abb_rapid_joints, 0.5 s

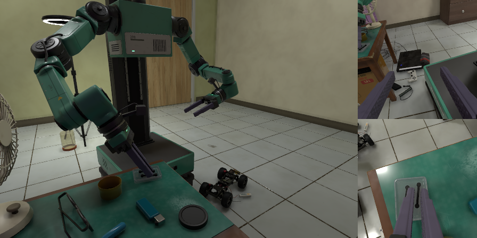R joints 31 52 -52 60 -80 50 -74, 502 -249 22, 27 44 -86, 85 -53 0, 10. L joints -11 40 -10 106 104 -83 85, 294 95 87, -20 -91 -37, -97 23 -5, 80. Torso joints 460. Camera 932 -483 318, -75 59 -29, 62 78 -1
T_ROB_R: MoveAbsJ [31.2,51.6,-51.7,60.2,-80.0,50.2,-74.4], vmax, fine, tool0;
T_ROB_R: g_MoveTo 10.3;
T_ROB_L: MoveAbsJ [-10.5,39.6,-10.3,106.4,104.2,-83.1,85.3], vmax, fine, tool0;
T_ROB_L: g_MoveTo 80.0;
Set_torso [460.5];

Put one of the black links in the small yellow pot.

T_ROB_R: MoveAbsJ [31.2,51.5,-51.7,60.0,-79.9,50.2,-74.6], vmax, fine, tool0;
T_ROB_R: g_MoveTo 0.3;
T_ROB_L: MoveAbsJ [-10.5,39.6,-10.3,106.3,104.1,-83.1,85.2], vmax, fine, tool0;
